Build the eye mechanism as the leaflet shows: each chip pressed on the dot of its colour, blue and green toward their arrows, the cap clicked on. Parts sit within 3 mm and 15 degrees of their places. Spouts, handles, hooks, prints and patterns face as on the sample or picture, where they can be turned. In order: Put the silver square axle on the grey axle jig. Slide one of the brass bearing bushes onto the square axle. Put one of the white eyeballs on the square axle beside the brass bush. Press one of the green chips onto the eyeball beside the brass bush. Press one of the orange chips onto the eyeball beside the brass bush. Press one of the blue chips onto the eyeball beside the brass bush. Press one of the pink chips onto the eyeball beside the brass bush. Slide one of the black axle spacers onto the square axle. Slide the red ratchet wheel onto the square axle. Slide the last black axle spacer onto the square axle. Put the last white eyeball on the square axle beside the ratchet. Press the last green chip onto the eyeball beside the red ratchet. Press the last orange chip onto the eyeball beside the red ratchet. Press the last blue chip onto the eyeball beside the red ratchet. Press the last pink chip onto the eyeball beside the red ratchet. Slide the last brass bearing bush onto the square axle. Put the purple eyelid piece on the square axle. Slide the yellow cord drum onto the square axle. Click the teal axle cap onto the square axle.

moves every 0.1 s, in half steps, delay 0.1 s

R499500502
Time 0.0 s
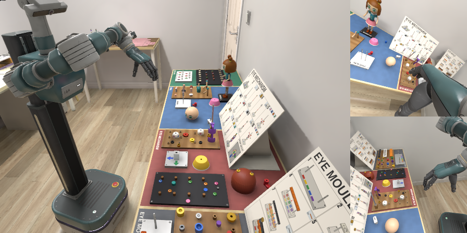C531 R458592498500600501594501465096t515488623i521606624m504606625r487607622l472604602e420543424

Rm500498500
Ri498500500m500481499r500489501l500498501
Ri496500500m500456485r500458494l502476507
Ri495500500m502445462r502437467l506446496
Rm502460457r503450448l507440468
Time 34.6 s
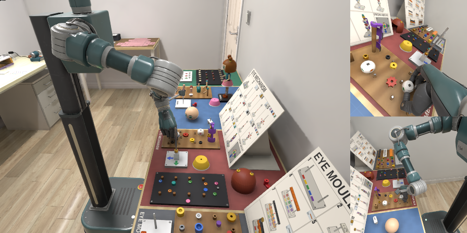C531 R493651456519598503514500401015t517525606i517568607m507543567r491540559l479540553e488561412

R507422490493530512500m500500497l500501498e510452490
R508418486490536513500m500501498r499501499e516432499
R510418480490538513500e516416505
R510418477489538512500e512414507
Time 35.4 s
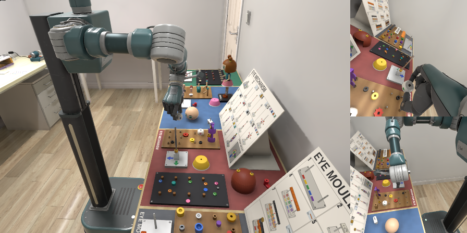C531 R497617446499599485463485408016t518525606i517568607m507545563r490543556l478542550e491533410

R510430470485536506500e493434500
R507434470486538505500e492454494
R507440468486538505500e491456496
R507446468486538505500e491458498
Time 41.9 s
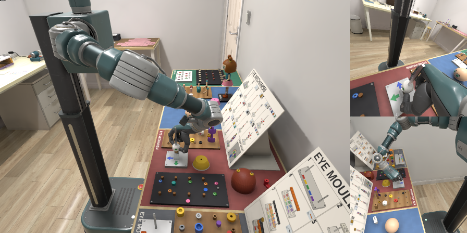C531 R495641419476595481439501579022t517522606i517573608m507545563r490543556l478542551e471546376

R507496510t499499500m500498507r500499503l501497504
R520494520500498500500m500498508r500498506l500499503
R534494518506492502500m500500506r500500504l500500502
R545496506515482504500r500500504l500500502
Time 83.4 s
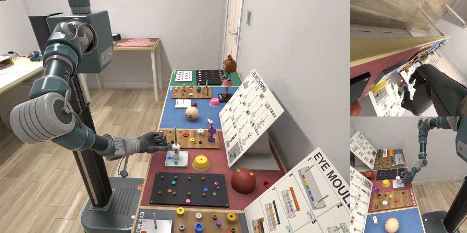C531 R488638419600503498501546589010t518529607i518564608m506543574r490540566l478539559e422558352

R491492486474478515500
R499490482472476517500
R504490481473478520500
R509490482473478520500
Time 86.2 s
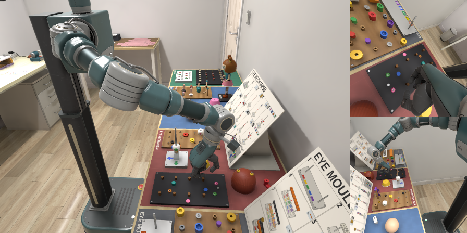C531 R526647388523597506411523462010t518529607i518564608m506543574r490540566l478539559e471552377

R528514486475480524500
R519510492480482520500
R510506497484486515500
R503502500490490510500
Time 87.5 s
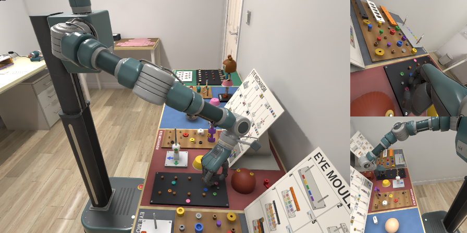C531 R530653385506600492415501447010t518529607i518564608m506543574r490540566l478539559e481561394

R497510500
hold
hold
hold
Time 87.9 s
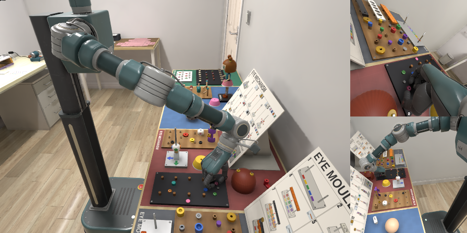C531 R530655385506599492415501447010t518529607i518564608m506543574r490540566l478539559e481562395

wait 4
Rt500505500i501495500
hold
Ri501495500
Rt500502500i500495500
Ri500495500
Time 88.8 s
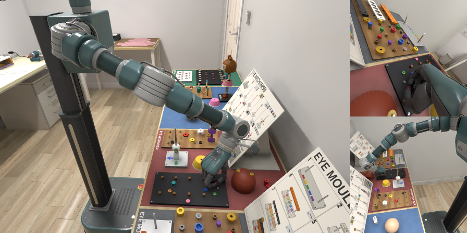C531 R530655385506599492415501447002t518534607i519559608m506543574r490540566l478539559e481562395

Rt500498499i500499499
R496498502t500501498i500498498m500500498r500500498l501500498
Rm500500497r500500497
Rt500503499i500497499m500500497r500500497l501500497
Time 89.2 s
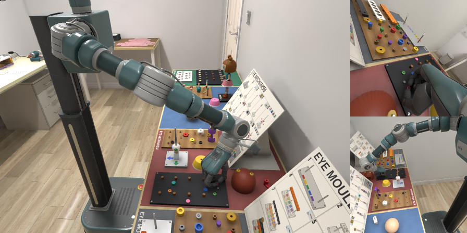C531 R530655385506599492415501447002t518533606i518558607m506543572r490540564l479539558e481562395

Rm500500497r500500497
Rm500500497r500500497l500500498
Rm500500497l500501498
Rr500501498
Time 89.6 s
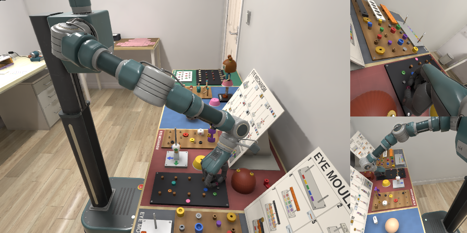C531 R530655385506599492415501447002t518533607i518558608m506544568r490540561l479539555e481562395

R498494503497504498500
R496486505494508495500
R493480510488514489500
R491478516485520484500
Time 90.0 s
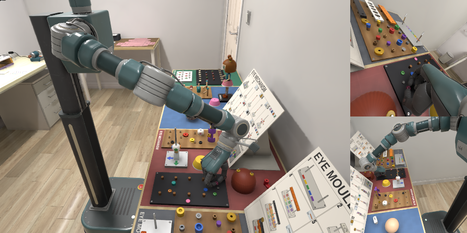C531 R530654385508599489413501450002t518533607i518558608m506543567r490541560l479540554e480560393

R489478524483524480500
R487474530481526478500e502474491
R485472536481526478500
R484468541480528477500
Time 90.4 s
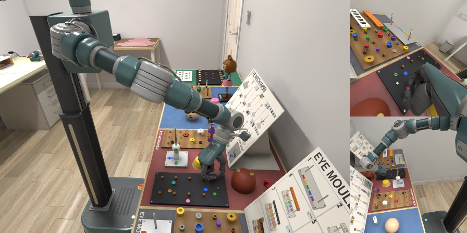C531 R528649389519595474407509465002t518533607i518558608m506543567r490541560l479540554e480554390

R483470542478528479500
R481470546478526479500
R481470548481526478500
R483470550481526478500
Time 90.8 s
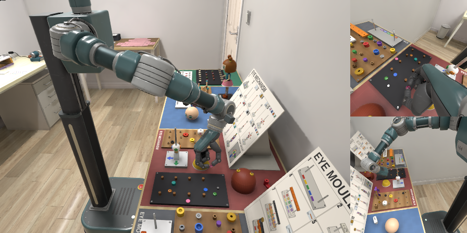C531 R525642398527586456404520481002t518533607i518558608m506543567r490541560l479540554e481551391

R481472548478526479500
R481474548478526479500
R480476547480526477500
R480480547480526477500
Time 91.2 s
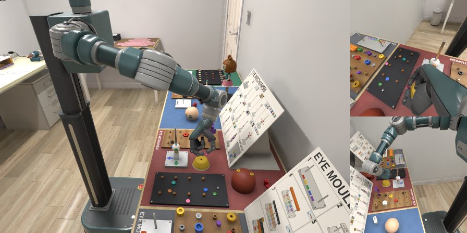C531 R522636407529574439406533495002t518533607i518558608m506543567r490541560l479540554e484549395

R479484544478526479500
R479486542478526479500
R478490539477524478500
R475492536478524476500
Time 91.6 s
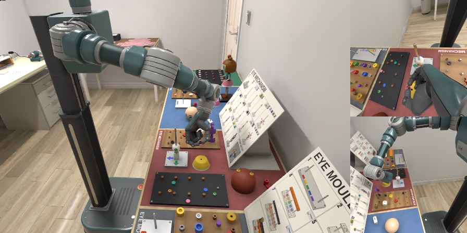C531 R518632415527559424412548506002t518533607i518558608m506543567r490541560l479540554e487550401

R475496534480524477500
R476500529480524477500
R475504526477524478500
R475506524478524476500
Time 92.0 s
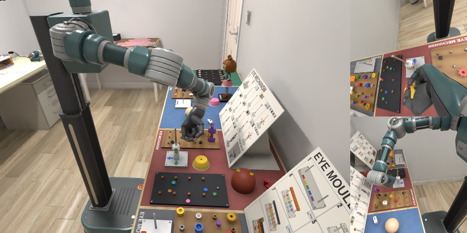C531 R512632421521542412423563512002t518533607i518558608m506543567r490541560l479540554e488553407

R473508522478524476500
R470510520478524476500
R468514516478524476500
R468516513480524477500
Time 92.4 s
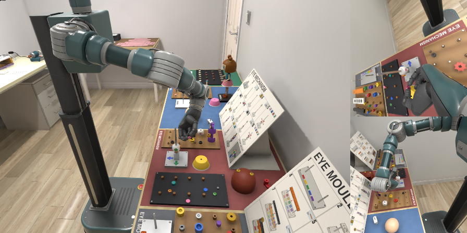C531 R506633425509522403439578512002t517533607i518558608m506543567r490541560l479540554e489557412

R467518510480524477500
R467520508479522474500
R466518505479522474500
R469516502479522474500
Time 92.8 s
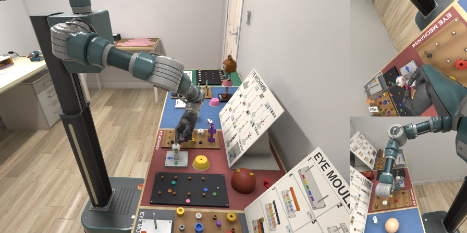C531 R498637426495507400456589509002t518533607i518558608m506543567r490541560l479540554e488562415

R477514498481520478500
R485510496486516482500
R492504497491510488500
hold
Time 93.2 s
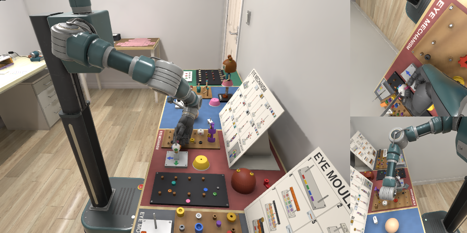C531 R495639425483498401469595504002t517533607i518558608m506543567r490541560l479540554e487565416

R497498500498500499500
R498498503
hold
R498500499t500504498i501494497m500501499r500501499l500501499
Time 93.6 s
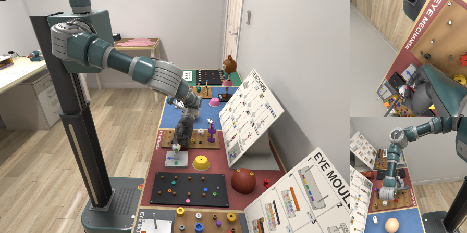C531 R495639425483498401469595503002t517533607i518558608m506544567r490541560l479540554e488565416

R499500492t500505497m500501498r500501498l500501498
R497500488t501506497i502493497m500500497r500501497
R495500486498500499500m500500497l500501498
R497498488i501493496m500501498r499501498
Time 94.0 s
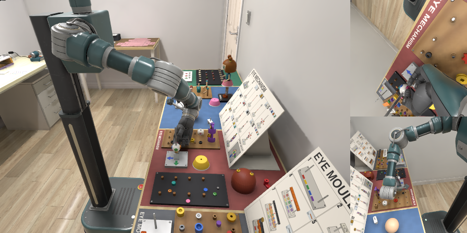C531 R494639423483497401469595503002t517533607i520557608m506544564r490542557l478541552e487564414

R498498489t501507497
R499498492
R498500493
R498500493
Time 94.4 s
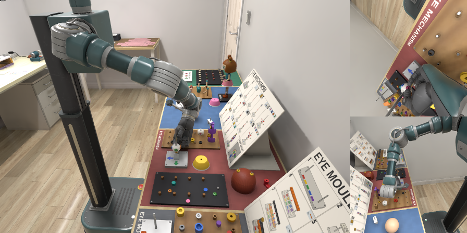C531 R494639421483497401470595502003t518533607i518557608m506545563r490543556l478542551e487564413

hold
R498500496
R497500500
R498500503
R499500504
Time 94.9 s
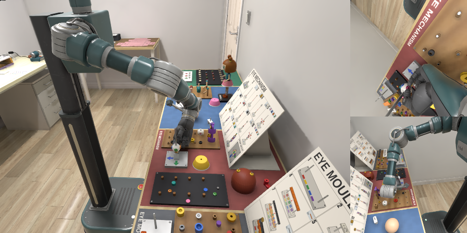C531 R494639421483497401470595502003t518533607i518557608m506545563r490543556l478542551e487564413

R498500506
R498500506
R498498506
R498498506
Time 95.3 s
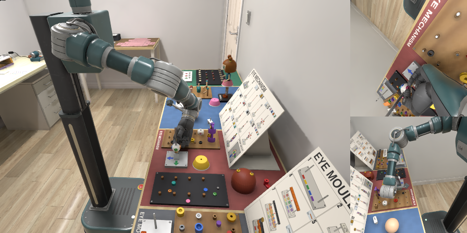C531 R494639422483497401470595502003t518533607i518557608m506545563r490543556l478542551e487564413

hold
hold
R500500503
R500502500
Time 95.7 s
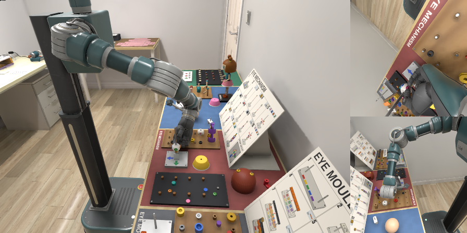C531 R495639422483497401470595502003t518533607i518557608m506545563r490543556l478542551e487564413

hold
hold
hold
Rt500504498i501497498
Rt499500500i500499500
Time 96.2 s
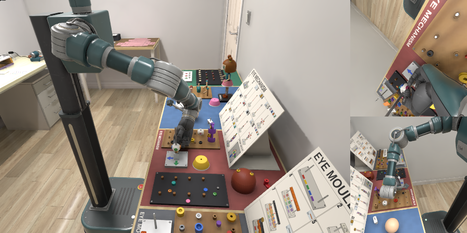C531 R495639422483497401470595502003t518533607i518557608m506545563r490543556l478542551e487564413

Rt500499500i500501500
Rt500498500i500502500
Rt500497500i499503500
Rt500497500i499504500
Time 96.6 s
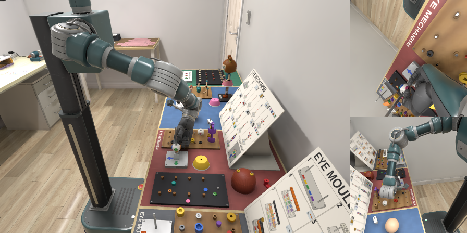C531 R495639422483497401470595502005t518532607i519558608m506545563r490543556l478542551e487564413

Ri499505500m500499505r500499502l500498503
Rm500500506r500498507l500499503
Rm500500506l500499504
Rm500500505r500500503l500500503
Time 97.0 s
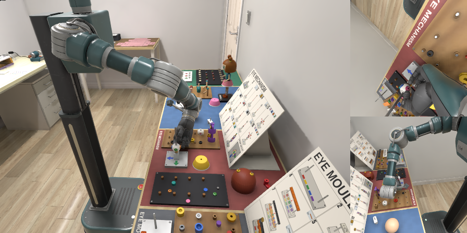C531 R494639422483497401470595502010t518529607i518563608m506545568r490541561l478541554e487564413

Rt500501499m500500502r500500502l500500503
Rm500500502r500500502
Rm500500502
Rr500500502l501500501
hold
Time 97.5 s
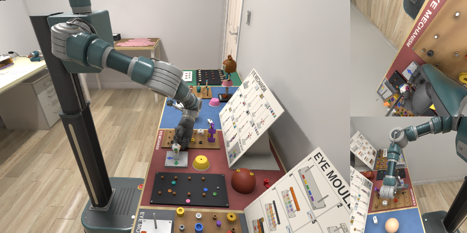C531 R495639422483497401470595502009t518530606i518564608m506544573r490541565l478540558e487564413

Rm500499501l501499501
hold
R499500502
Rl500499501
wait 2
R500498517500498503500t500498500i500502499
R500496530502494507500e506498525
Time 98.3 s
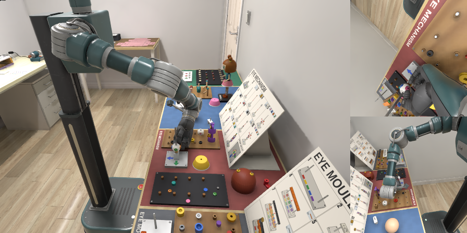C531 R495639423484497401469595502009t518530606i518564608m506543574r490541566l478539560e487565414

R502488534506486512500i500502500
R502480527510480517500
R502476521513476522500
R501476518514474525500
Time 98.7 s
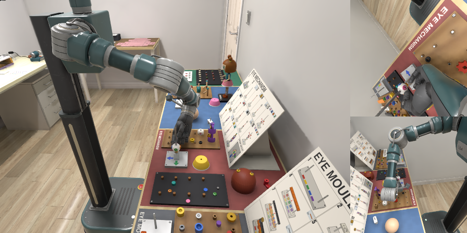C531 R496636428497503400457590504012t518528606i518566608m506543574r490541566l478539560e489562418

R500476517512472524500
R498478519512472524500
R497482518512472524500
R496484515511474526500
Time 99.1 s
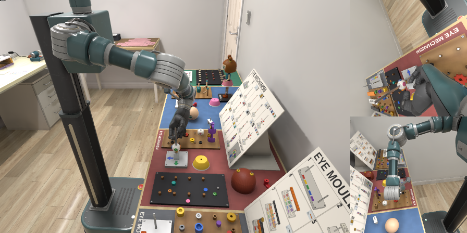C531 R497632432516513402442581501012t518528606i518566608m506543574r490541566l478539560e490559418

R495486514511474526500
R494488515512474524500
R492490514512472524500
R493490512512472524500
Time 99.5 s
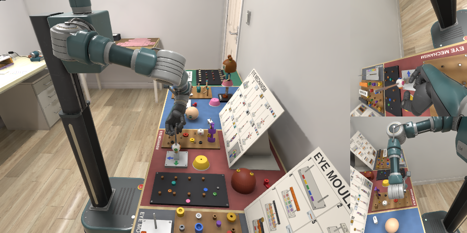C531 R496630435533527410427568493012t518528606i518566608m506543574r490541566l478539560e490556417

R492494511511474526500
R492496511511474526500
R490498510511474526500
R490500510512472524500
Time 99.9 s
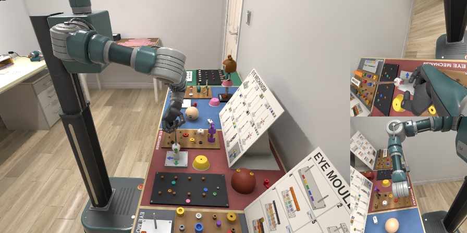C531 R495630437544541420418554483012t518528606i518566608m506543574r490541566l478539560e491554416

R490502510512472524500
R490504510511472526500
R490508510511474526500
R488510509511474526500
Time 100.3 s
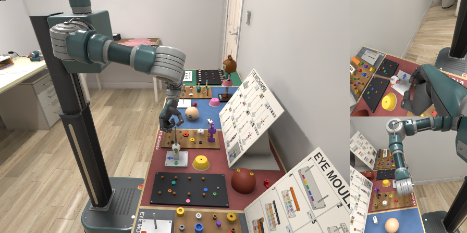C531 R494632440550556434414541470012t518528606i518566608m506543574r490541566l478539560e491553415

R490510507511474526500
R490512507511472526500
R491514508512472524500
R490514510511472526500
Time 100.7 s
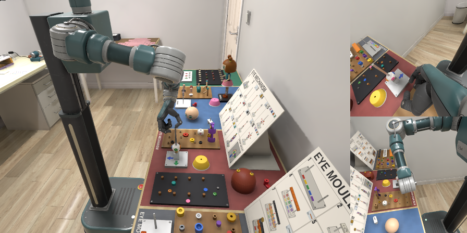C531 R492635441550569447415530457012t518528606i518566608m506543574r490541566l478539560e490553413

R490516510511474526500
R491518508509474524500
R492520507511474526500
R492520507511472526500
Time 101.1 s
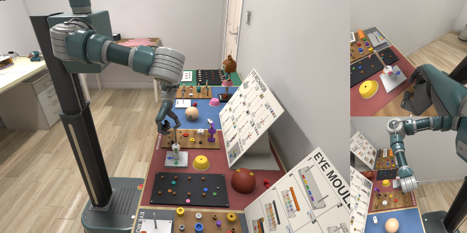C531 R490639443545581463420518443012t518528606i518566608m506543574r490541566l478539560e490553412

R494520505511472526500
R495520506511474526500
R496518505511474526500
R498518506511474526500
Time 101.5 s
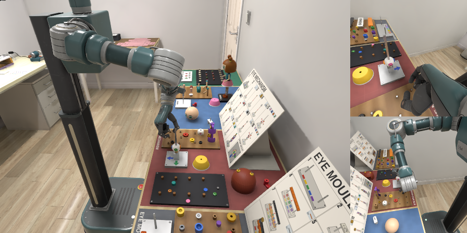C531 R489644445533592479432508428012t518528606i518566608m506543574r490541566l478539560e489554410

R499518504511472526500
R499516504511474526500
R500514503511474526500
R502514504510474527500
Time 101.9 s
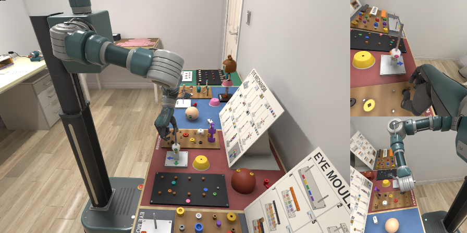C531 R489648446520597490444504417012t518528606i518566608m506543574r490541566l478539560e488554408

R500512503510474527500
R500510503509474524500
R502506501508478519500
R502504501506484515500
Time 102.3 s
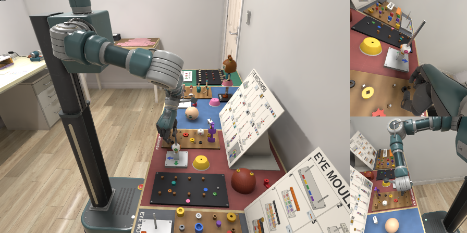C531 R489650446503600500461501408012t518528606i518566608m506543574r490541566l478539560e488554407

hold
R499500502500498503500
hold
hold
R499506502
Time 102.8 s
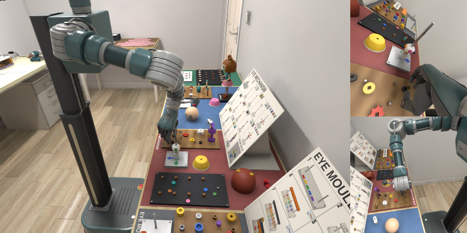C531 R489650446500600501462501407012t518528606i518566608m506543574r490541566l478539560e488554407

R499514502
R497518500
R496518502
R498516503
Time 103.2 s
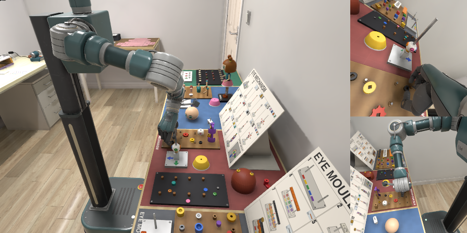C531 R489654446500600501462501407012t518528606i518566608m506543574r490541566l478539560e488556408

R499510502
R499504502
hold
R499500502
hold
Rt500503500i500497500
Rt499505500i500495500
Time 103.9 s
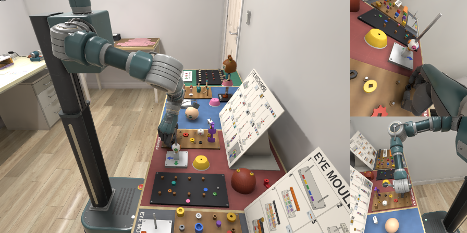C531 R489655446500600501462501407011t518528606i518566608m506543574r490541566l478539560e488557408

hold
Rt500503500i501495500
Ri500495500
Rt500497500i500499500
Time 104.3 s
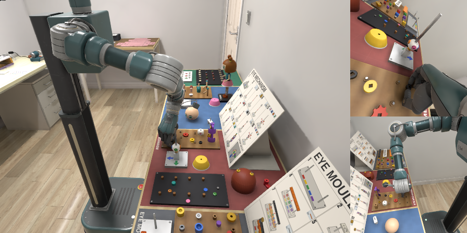C531 R489655446500600501462501407004t517533607i518560608m506543574r490541566l478539560e488557408

Rt500500498i500498498m500500499r500500499l501500499
R499502502t501504497i501497497m500500497r500500497l501500497
hold
Rt501505499i501496499m500500497r500500497l501501497
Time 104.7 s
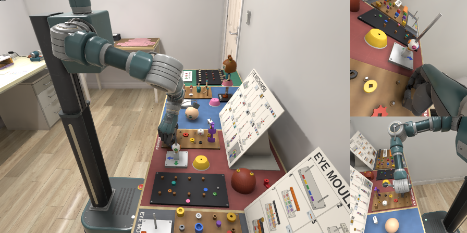C531 R489655446500600501462501407004t518533605i518560607m506543571r490540564l479539557e488558408

R498502503t500504499m500500497r500500497l501501497
Rm500500497
Ri501495499m500500497r500500497l500500498
hold
